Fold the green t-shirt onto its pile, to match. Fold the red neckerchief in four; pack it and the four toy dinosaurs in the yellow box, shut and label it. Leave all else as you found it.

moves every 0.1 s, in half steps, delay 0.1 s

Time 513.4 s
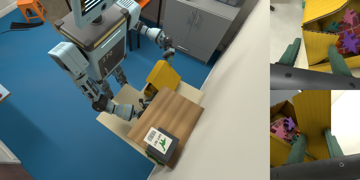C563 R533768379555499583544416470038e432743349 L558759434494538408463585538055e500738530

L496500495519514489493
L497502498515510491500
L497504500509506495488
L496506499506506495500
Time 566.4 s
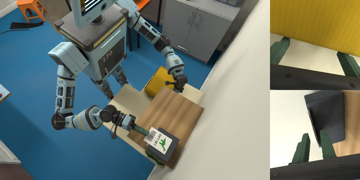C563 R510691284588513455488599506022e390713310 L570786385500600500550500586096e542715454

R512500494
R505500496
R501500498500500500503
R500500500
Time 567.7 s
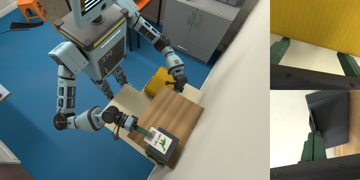C563 R512690284588514455488599506000e392713310 L570786385500600500550500586096e542715454

R500490500508500516500
R502480501509500517500
R502476501508500519500
R503480500508500519500
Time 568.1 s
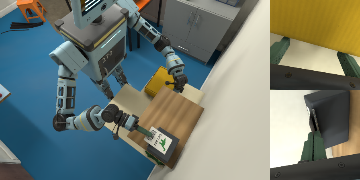C563 R512687283586525456478597512000e396706306 L571786385500600500550500586096e542715454

R505480496509500517500
R506482495509500517500
R506480495509500517500
R507478498508498516500
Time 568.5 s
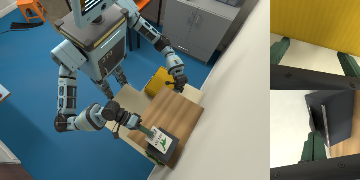C563 R513683283582539458465592518000e403700303 L570786385500600500550500586096e542715454

R507478498506498512500
R505478496504500511500
R505478496504500508500
R505476496504500508500
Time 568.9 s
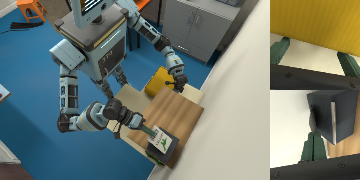C563 R514677282578549461456587522000e409695302 L570786385500600500550500586096e542715454

R504482498
R503486500502500504500
hold
hold
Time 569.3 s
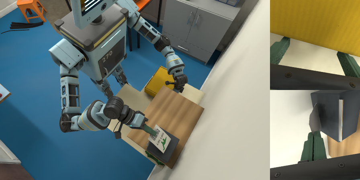C563 R515674282576552462453585524000e412692302 L570786385500600500550500586096e542715454

hold
R499484502498500496500 L503480500500500500495
R495468504496498489500 L504458498500500500483
R487458513492496484500e474496495 L507438498
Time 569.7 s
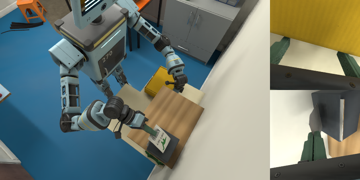C563 R515672282577550461455586523000e412692302 L571783385500600500550500586084e544713455

R480464522491492483500 L504432505500502500481
R472476542492484484500 L509434525500504500500
R469490562496476489500 L513442545500506500475
R467502585498472493500 L513454571500508500500
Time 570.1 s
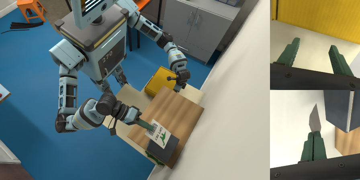C563 R510666289586539466464592514000e402693301 L573769388500600500552500585053e549709463

R467506601498470493500 L512462585500508500479
R471510606499470494500 L507476586500506503500
R476512603500470497500e462504506 L500490581502504501489e504502579
R479520602500470497500e469502507 L491500577
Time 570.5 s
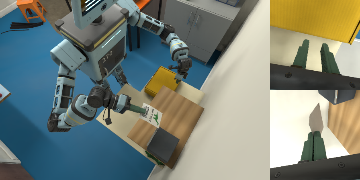C563 R503667310593534486466594505000e392695302 L574762405500600500556500583018e552708482

R482526605500470500500 L483502578500500500492
R486536606502468501500 L473504580
R491542607500468500500 L470506578502500501495
R496546603500468500500 L471508564
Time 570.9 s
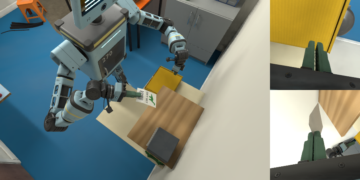C563 R499673333594534507466594498000e389699304 L570762423501600500557500583000e551707500

R502550598500470500500 L476506544
R512552585500470500500e524534511 L487504523
R521554574500472500500e529536512 L497502508
R525560565500474500500
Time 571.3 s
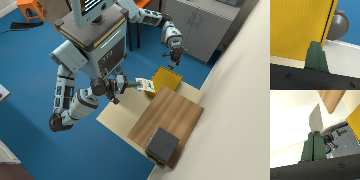C563 R501684354590533528468594490000e394707306 L566763431500600500556500583000e549706506

R529568560500478503500
R529572558499480502500
R530578556500480500500
R530584553500480500500e522542527
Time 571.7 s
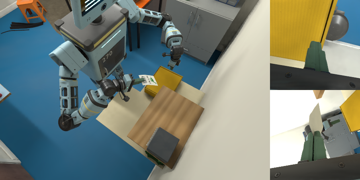C563 R507700367584534543470594484000e401718312 L566763431500600500556500583000e549706506

R530586553499480502500e523536526
R530584553499482502500e526534528
R531584555500482500500e529532528
R532580553500480500500e535530527
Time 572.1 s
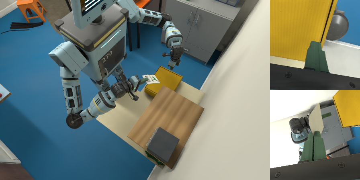C563 R513718379576535554472594479000e407725318 L566763431500600500557500583000e549706506

R535574553499480502500e542526528 L500500500
R541568552499482502500e552520528
R549568551499482502500
R557568547499482502500
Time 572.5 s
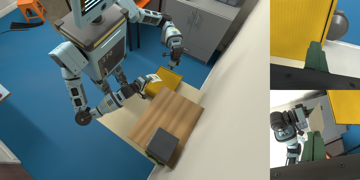C563 R522735391567536565475593475000e418730324 L566763431500600500557500583000e549706506

R562562543499482502500
R562558538499482502500
R557554531499482502500
R548546522497482500500
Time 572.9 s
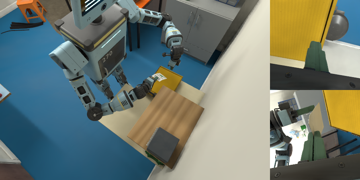C563 R535748400557537574477593471000e434733334 L566763431500600500557500583000e549706506

R540540513497484500500
R538536507496486502500
R533532503496486502500
R524524501496490502500
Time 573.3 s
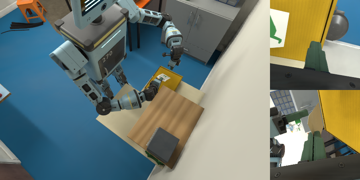C563 R544757403547539579480592467000e445731342 L566763431500600500557500583000e549706506

R516514499497494500500
R507506498499496502500
hold
hold
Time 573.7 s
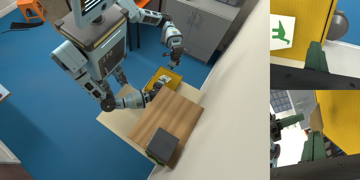C563 R547760403542540581481592465000e448730344 L566763431500600500557500582000e549706506

hold
R503506502
R505512504498498499500
R504518505497496500500
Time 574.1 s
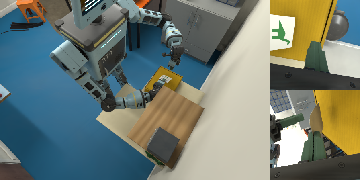C563 R547761403542540581481592464000e449730345 L566763431500600500557500582000e549706506

R503522502499494502500
R500522497499496502500
R495524491496498502500
R492524491493500502500
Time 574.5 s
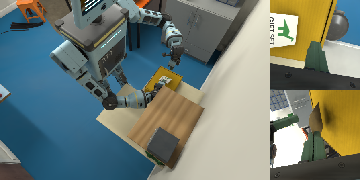C563 R547765403539542582482591462000e450730347 L566763431500600500557500583000e549706506

R493524489493500502500
R495526491492500504500
R495528491491500505500
R495528494488500506500
